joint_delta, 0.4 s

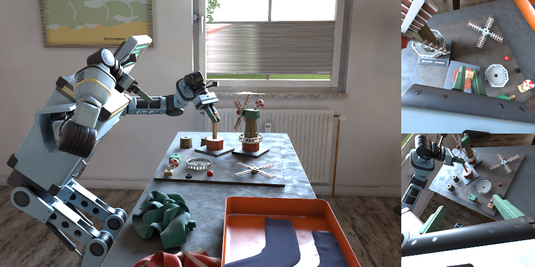R joints 133 63 -32 131 -67 89 47, 375 -203 335, 52 57 -64, 60 -77 -20, 110. L joints 119 23 -55 93 -114 88 26, 640 55 183, 50 -36 -79, -59 -81 0, 14. Torso joints 252. Base. Camera 730 -1661 573, -9 96 -26, 100 9 -1

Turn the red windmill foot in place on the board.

R500501501501501500500500 L521474469516418563685486 B500500500
